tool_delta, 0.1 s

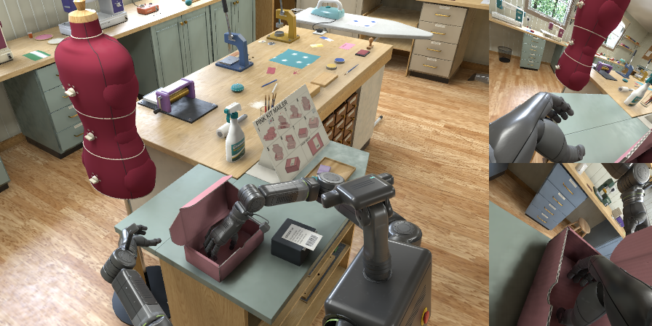R -95 1058 983, -12 98 15, -81 -1 -59, 54, tips 15 12 124, 21 81 125, 4 81 125, -13 81 121, -27 83 109. L -317 942 948, 55 52 65, 76 2 -65, 55, tips 15 -12 125, 21 -81 125, 4 -82 125, -13 -82 122, -28 -84 110. Base. Camera 1920, -1 58 82, 100 2 0

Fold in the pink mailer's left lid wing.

R503500514500500500501t500499500i500500500m500500500r500500500l500500500 L503494507502502497501t500500500i500500500m500500500r500501500l500501500 B500500500
